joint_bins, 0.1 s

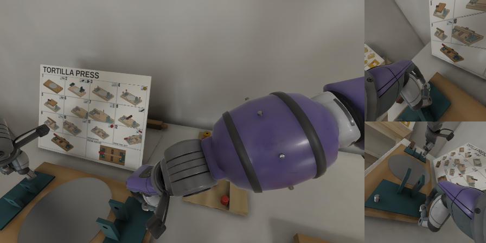R joints 132 7 -115 117 58 -37 58, 353 154 50, 0 0 -100, 32 95 0, 7, tips 18 31 107, 18 61 108, 6 44 65, -10 42 57. L joints 70 104 -64 124 49 -75 108, 348 515 49, 0 -1 -100, -32 -95 1, 8, tips 18 -31 107, 18 -62 108, 6 -45 65, -10 -42 57. Torso joints 410. Base. Camera 178 22 445, 78 20 -59, 25 -97 0

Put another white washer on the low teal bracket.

126 128 127 127 125 128 129 10 128 128 128 128 128 128 128 128 128 128 128 128 127 127 127 127 126 129 130 0 128 128 128 128 128 128 128 128 128 128 128 128 128 128 128 128
